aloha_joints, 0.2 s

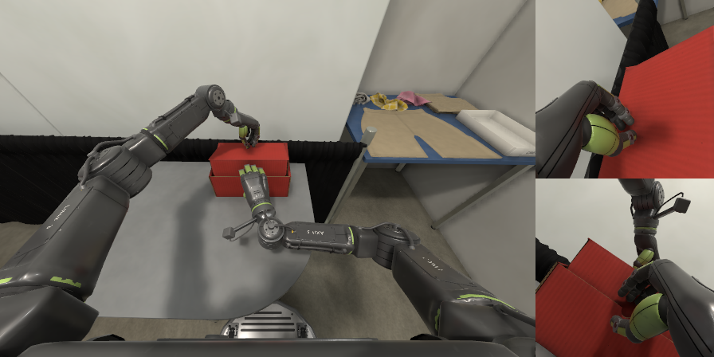R joints 46 18 -86 106 -44 -67 89, 503 76 905, 77 26 -58, 55 18 81, 29, tips 15 25 124, 21 69 125, 4 70 125, -12 70 121, -28 71 109. L joints 80 17 -68 53 85 -65 -24, 650 65 946, -1 0 -100, -59 81 0, 6, tips 15 -36 124, 21 -57 126, 4 -57 125, -12 -58 122, -28 -60 109. Torso joints 394. Base. Head 0 48. Camera 101 0 1361, 67 0 -74, 0 -100 0
[1.389, 0.305, -1.184, 0.923, 1.489, -1.132, -0.419, 0.06, 0.015, -0.036, 0.124, 0.021, -0.057, 0.126, 0.004, -0.057, 0.125, -0.012, -0.058, 0.122, -0.028, -0.060, 0.109, 0.800, 0.316, -1.492, 1.852, -0.766, -1.173, 1.556, 0.30, 0.015, 0.025, 0.124, 0.021, 0.069, 0.125, 0.004, 0.070, 0.125, -0.012, 0.070, 0.121, -0.028, 0.071, 0.109, 0.394, 0.000, 0.000, 0.000, -0.001, 0.837]

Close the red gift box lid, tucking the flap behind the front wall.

[1.382, 0.306, -1.185, 0.925, 1.486, -1.125, -0.420, 0.07, 0.015, -0.036, 0.124, 0.021, -0.057, 0.126, 0.004, -0.057, 0.125, -0.012, -0.058, 0.122, -0.028, -0.060, 0.109, 0.800, 0.316, -1.492, 1.846, -0.767, -1.167, 1.562, 0.31, 0.015, 0.025, 0.124, 0.021, 0.068, 0.125, 0.004, 0.070, 0.125, -0.013, 0.074, 0.122, -0.028, 0.072, 0.109, 0.394, 0.000, 0.000, 0.000, -0.001, 0.837]
